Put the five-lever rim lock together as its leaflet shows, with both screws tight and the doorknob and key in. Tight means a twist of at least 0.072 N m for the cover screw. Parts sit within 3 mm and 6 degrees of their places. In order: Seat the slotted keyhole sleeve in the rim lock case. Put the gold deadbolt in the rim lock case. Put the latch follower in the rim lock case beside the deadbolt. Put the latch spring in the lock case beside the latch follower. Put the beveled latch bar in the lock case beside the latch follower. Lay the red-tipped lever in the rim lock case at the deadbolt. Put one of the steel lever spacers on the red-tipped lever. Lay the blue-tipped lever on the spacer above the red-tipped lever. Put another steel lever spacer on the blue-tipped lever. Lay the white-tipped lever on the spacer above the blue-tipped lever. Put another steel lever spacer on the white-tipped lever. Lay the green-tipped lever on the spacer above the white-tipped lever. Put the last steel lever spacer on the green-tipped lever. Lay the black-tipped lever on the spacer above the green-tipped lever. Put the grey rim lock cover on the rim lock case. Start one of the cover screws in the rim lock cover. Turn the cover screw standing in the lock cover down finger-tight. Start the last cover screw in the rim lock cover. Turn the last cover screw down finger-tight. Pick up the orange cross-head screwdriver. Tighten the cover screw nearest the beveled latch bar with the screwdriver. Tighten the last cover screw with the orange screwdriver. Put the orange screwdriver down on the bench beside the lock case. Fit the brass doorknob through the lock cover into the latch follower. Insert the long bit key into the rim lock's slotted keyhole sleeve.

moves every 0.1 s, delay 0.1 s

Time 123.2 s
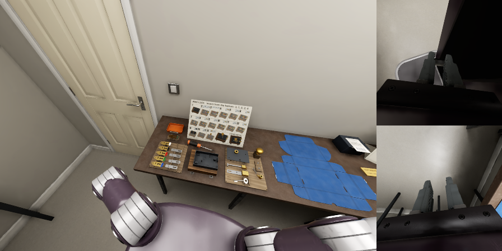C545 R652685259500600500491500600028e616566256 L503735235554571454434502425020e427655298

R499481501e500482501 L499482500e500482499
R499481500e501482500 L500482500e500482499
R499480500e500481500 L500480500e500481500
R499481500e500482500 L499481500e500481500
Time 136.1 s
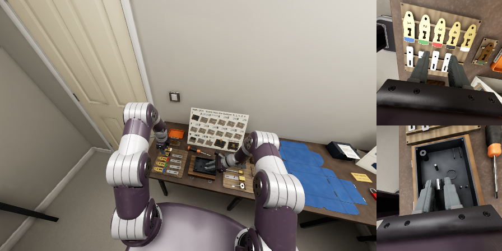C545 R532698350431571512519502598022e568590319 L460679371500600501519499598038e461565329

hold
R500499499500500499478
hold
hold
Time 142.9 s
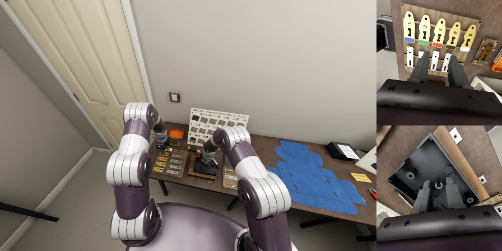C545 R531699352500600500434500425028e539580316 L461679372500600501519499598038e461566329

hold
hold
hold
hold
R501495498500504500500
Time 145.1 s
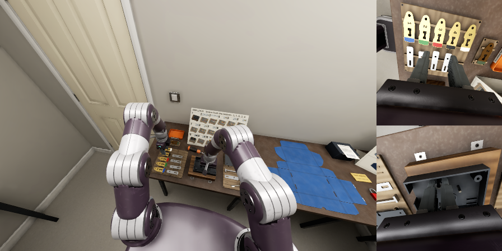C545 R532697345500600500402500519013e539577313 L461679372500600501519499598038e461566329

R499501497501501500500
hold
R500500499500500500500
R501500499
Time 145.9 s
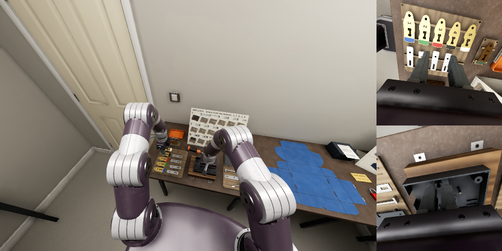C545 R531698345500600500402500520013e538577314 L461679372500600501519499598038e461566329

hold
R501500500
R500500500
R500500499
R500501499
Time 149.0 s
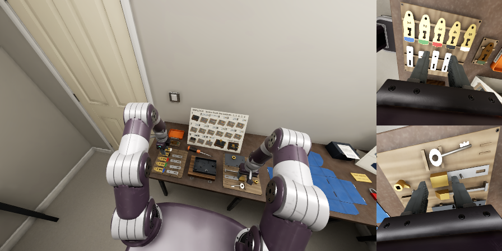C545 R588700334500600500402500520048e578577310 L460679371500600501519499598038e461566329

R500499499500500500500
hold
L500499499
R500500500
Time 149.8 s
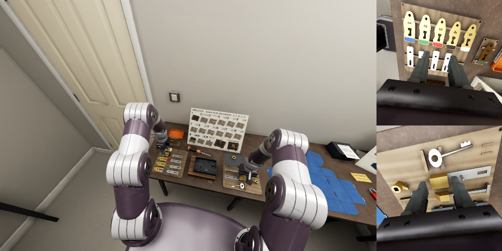C545 R588703335500600500402500520048e578580311 L460679372500600501519499598038e461566329

R500509499
R500507499
R500504499500500500500
hold
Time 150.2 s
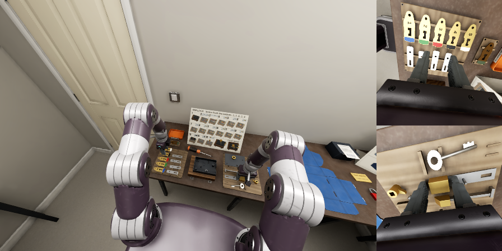C545 R588707335500600500402500520048e579583312 L460679371500600501519499598038e461566329

hold
R500499499500500500475
hold
hold
hold
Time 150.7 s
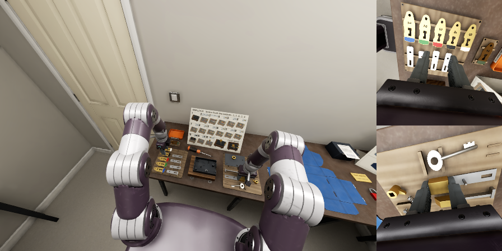C545 R588707335500600500402500520035e579583312 L460679372500600501519499598038e461566329

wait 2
R499487499
R497473499
R487463502
R474460506
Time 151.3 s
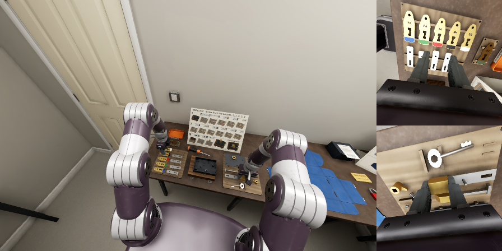C545 R587700334500600500402500520035e576575309 L460679371500600500519500598038e461566329

R458472512
R446489516
R440498518
R441499518
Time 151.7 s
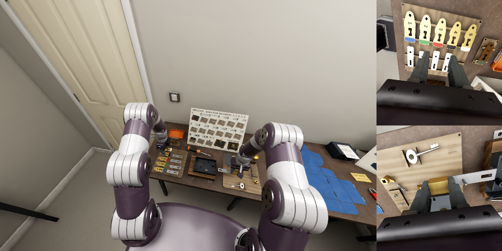C545 R569691341501600500402501520035e561570311 L461679372500600501519499598038e461566329

R448499515501500501500
R458500511
R473503506
R487505503
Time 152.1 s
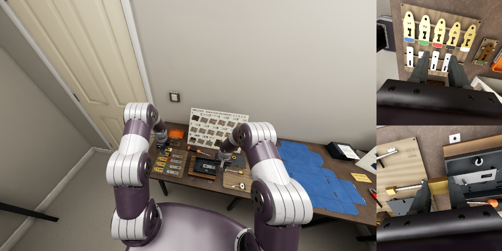C545 R549691347501600500402501520035e550572312 L461679371500600501519499598038e462566329

R496503501
R499500500
hold
hold
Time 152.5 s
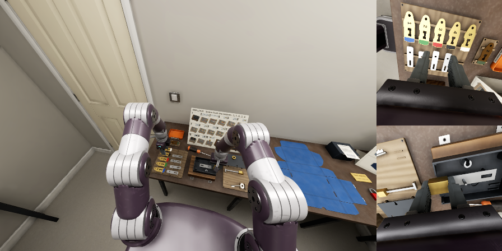C545 R546693347500600500402500520035e548573313 L460679371500600501519499598038e461566329

R500500498
R500501497
hold
R500500499
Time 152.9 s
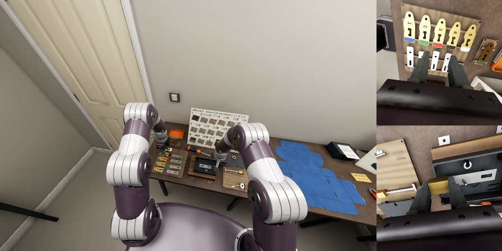C545 R546693347500600500402500520035e549573313 L461679371500600501519499598038e461566329

hold
R501499499
hold
R500500499
R500500499
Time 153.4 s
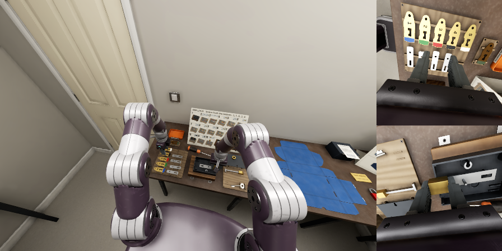C545 R546694347500600500402500520035e548574313 L461679371500600501519499598038e461566329

R501499499
R501499499
R500499500
R500500499
R500501498
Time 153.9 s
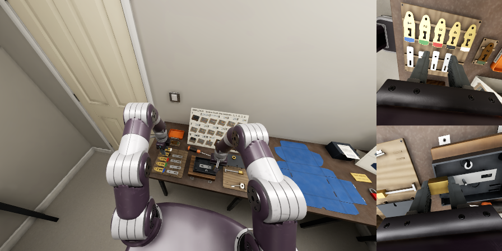C545 R546694347500600500402500520035e548574314 L461679371500600501519499598038e461566329

R501501498
hold
hold
hold
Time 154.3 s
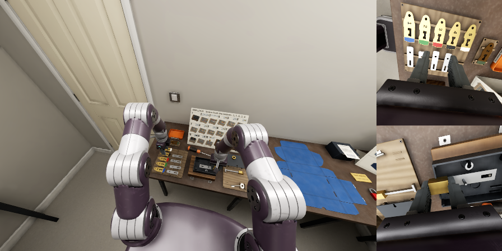C545 R547695347500600500402500520035e549575314 L461679371500600501519499598038e461566329

R500503499
R500508499
R500510499
R500509499
R500505499
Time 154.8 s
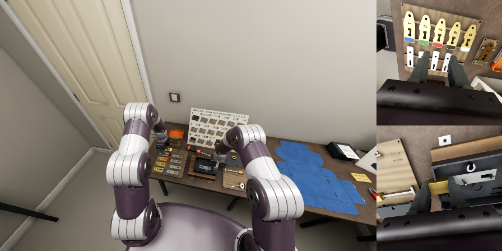C545 R546699347500600500402500520035e548578315 L461679371500600501519499598038e461566329

hold
hold
R501499499500500500514
R501499499500500500508
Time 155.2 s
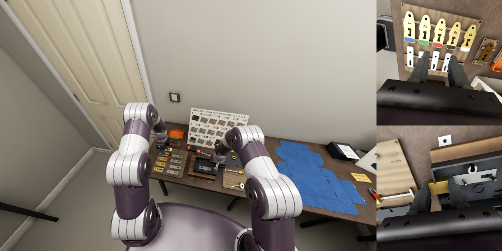C545 R546700347500600500402500520047e548579316 L461679371500600501519499598038e461566329

hold
hold
hold
hold
R500488499
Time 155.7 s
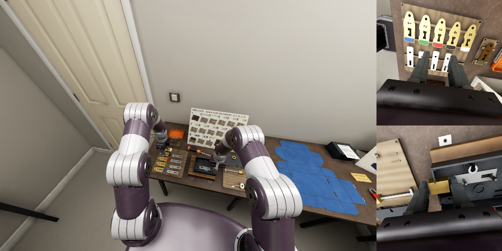C545 R547700347500600500402500520043e548579316 L461679371500600501519499598038e461566329

R503477498500498500500
R515473494500490500500
R531477490500479500500
R545486486500469500500
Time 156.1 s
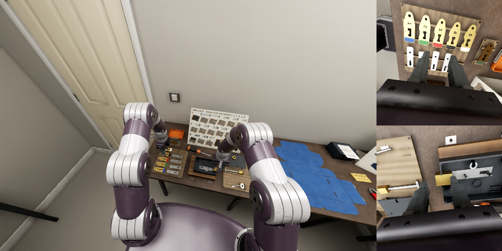C545 R553690345500600501400500504043e553570311 L461679371500600500519499598038e462566329

R554496484499463500500
R558501483499460499500
R558502482500459499485
R558502482500459499500
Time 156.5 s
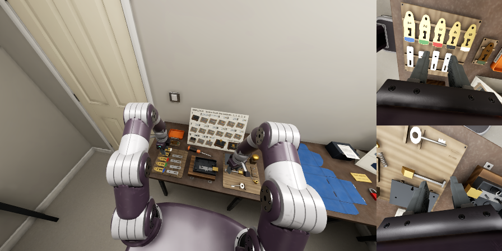C545 R576689339499600500414499449035e568568308 L460679372500600500519499598038e461566329

R558502482500459499500
R555503483500459499500
R553506483500459499500
R545513486500467499500
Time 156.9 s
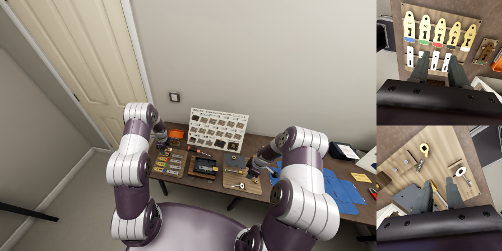C545 R599691332498600499458499409028e584571304 L460679372500600501519499598038e461566329

R536519489500476499500
R522520493500487498500
R510517496
R502510498501499499500
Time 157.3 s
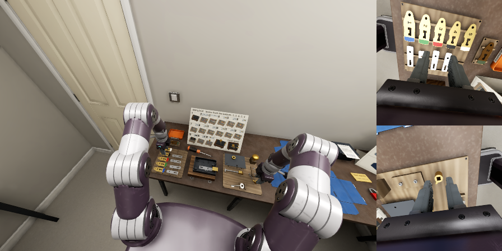C545 R609699329498600499480499402028e592578303 L460679372500600501519499598038e461566329

R500503499
hold
hold
R499506500
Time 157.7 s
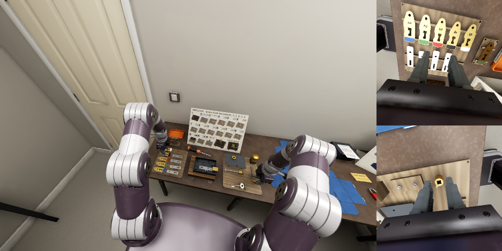C545 R610700329499600500480500402028e592579304 L460679372500600501519499598038e461566329

R499511500500499499500
R499513499
R499510500
R499506499
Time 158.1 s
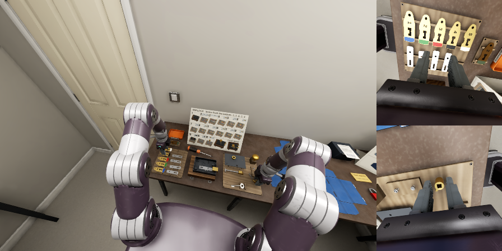C545 R610705329499600499481499402028e593583305 L460679372500600501519499598038e461566329

R500501499
hold
R500499499500500500479
hold
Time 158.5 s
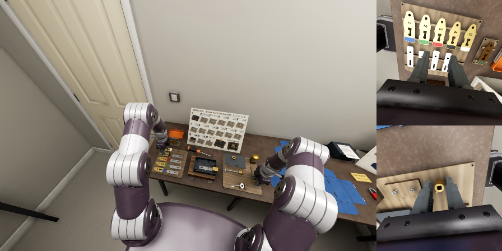C545 R610706329499600500481500402017e593584306 L460679372500600501519499598038e461566329

hold
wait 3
R499487499
R497473500
R487462503
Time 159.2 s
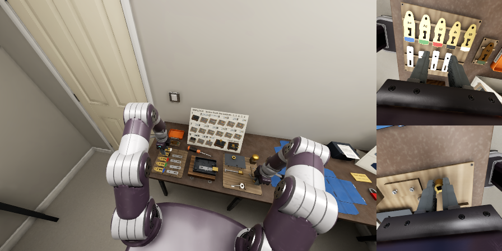C545 R609704329499600500481500402016e592582305 L460679371500600501519499598038e461566329

R473461507
R457474514
R445490519
R440499520
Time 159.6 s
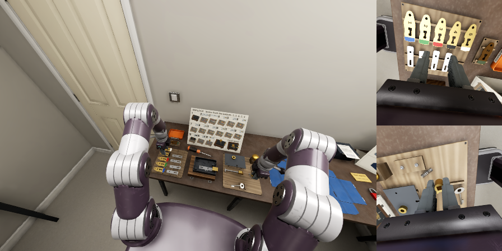C545 R596690334500600500481500402016e579570305 L460679372500600501519499598038e461566330

R440500521
R440499520
R439499520500501501500
R439499520
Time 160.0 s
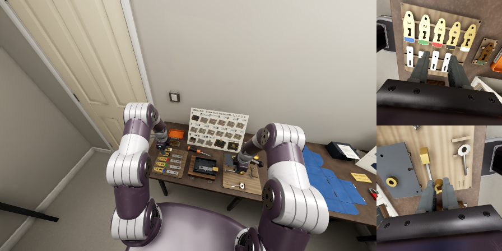C545 R571690343501600499481499402016e562570310 L460679371500600501519499598038e461566329

R440499519
R440500520
R441500520
R445500518
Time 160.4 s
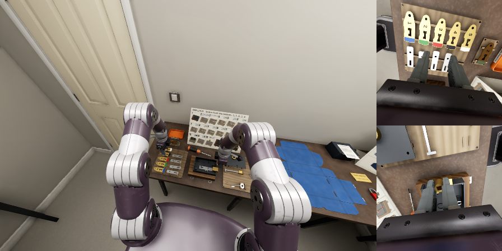C545 R546690352501600499480499402016e547574314 L461679371500600501519499598038e461566329

R452501515
R468507510
R484513505
R494515502
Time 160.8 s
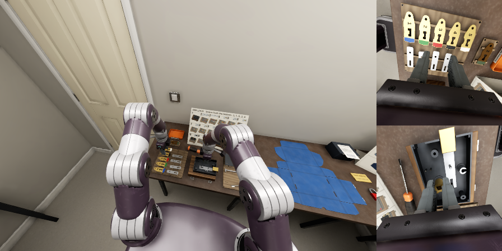C545 R531691357501600499480499402016e539578315 L461679371500600501519499598038e462566329

R499514500
R500509499
hold
hold
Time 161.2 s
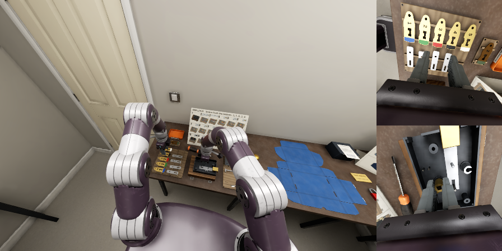C545 R528697358500600499480499402016e537583317 L461679371500600501519499598038e461566329

hold
R502499498500502500500
R503500498501503500500
R502501498
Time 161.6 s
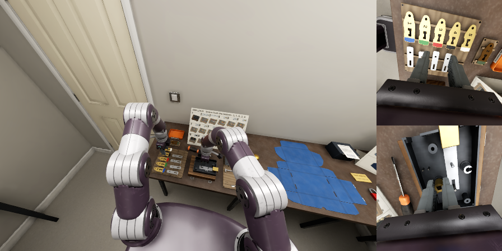C545 R529697358500600500478500402016e538583317 L461679371500600501519499598038e461566329

R501500498500501500500
R500500499
hold
hold
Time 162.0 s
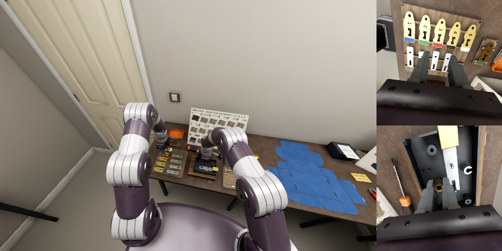C545 R529698358500600499477500403016e538583317 L461679371500600501519499598038e461566329

R500500498
hold
R500500499
hold
R500499498
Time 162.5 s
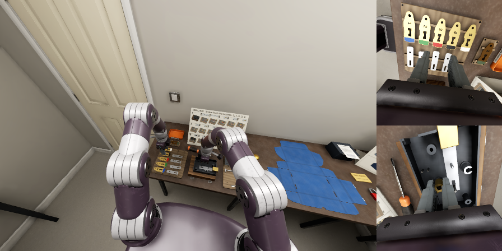C545 R529698358500600499477500403016e538583317 L461679371500600501519499598038e461566329

R500500498
R501501499
hold
hold
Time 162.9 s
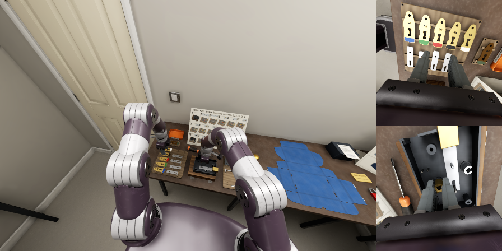C545 R529698358500600499477500403016e538584317 L461679371500600501519499598038e461566329

hold
R501499499500500500515
R501499499500500501509
hold
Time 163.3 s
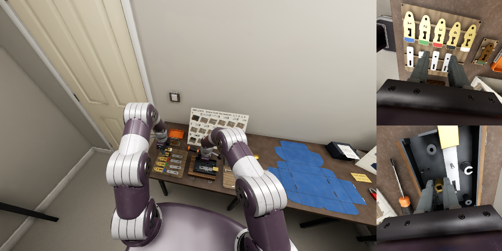C545 R529698358500600499477499403025e538584317 L461679371500600501519499598038e461566329

R501499498500500500500
hold
hold
R500500499
hold
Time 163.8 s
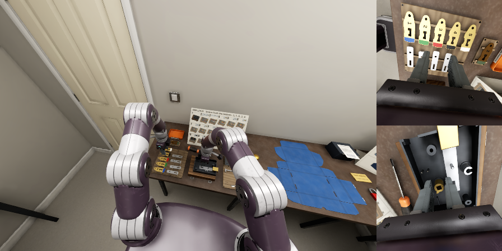C545 R529698358500600499477499403025e538584318 L461679371500600501519499598038e461566329

hold
R501499499500500500487
hold
hold
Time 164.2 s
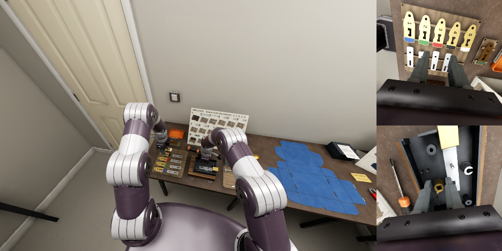C545 R529699358500600499477499403017e538584318 L461679371500600501519499598038e461566329

hold
R500499499501501500495
R500499499501504500500
R501499499500506500500
R501499499500506500500
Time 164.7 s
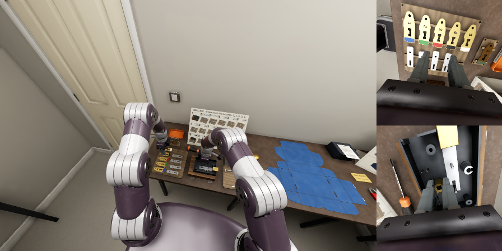C545 R529699358500600500474500404017e538584317 L461679371500600501519499598038e461566329

R501499499500505500500
hold
R501499499500501500514
R500499499500500500508
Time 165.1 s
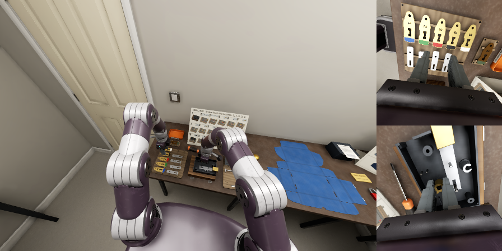C545 R529699358500600499468500405017e538584317 L461679371500600501519499598038e461566329

hold
hold
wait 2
R501498499
hold
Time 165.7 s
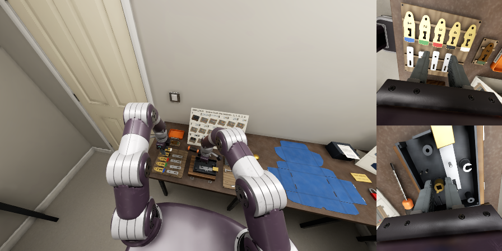C545 R529698358500600499468500405025e538584317 L461679371500600501519499598038e461566329

hold
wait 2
R501488498
R504477497500501500500
R521475492500507500500
